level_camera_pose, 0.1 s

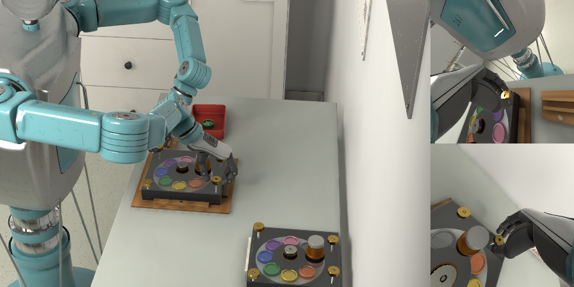R -7 1088 1427, -1 100 0, 99 1 -14, 28, tips 15 26 124, 24 69 125, 7 69 125. L -158 1088 1573, 0 100 1, 86 0 51, 16, tips 17 -32 124, 23 -64 124, 6 -63 124. Base. Camera 1150, 0 57 82, 100 1 0
R498772607499600500599501486028t500500500i500500500m500500500 L461772643500600501586500551016t500500500i500500500m500500500 B500500500

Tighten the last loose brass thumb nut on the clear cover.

R498772607499600500594501534028i500499500m500499500 L460772643500600501600500505001t498488496i499507498m500504498
